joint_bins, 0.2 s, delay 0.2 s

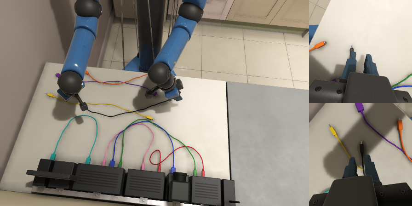R joints -2 16 77 -21 -109 124, 479 -275 75, -26 -35 -90, -81 59 0, 21. L joints -18 7 90 -22 -110 119, 436 184 75, -12 41 -91, 96 29 0, 21. Torso joints 817. Base. Camera 847 99 888, -41 -2 -91, -11 99 3

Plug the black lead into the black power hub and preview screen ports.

132 128 126 131 127 136 57 128 128 126 130 127 139 57 128 128 128 128
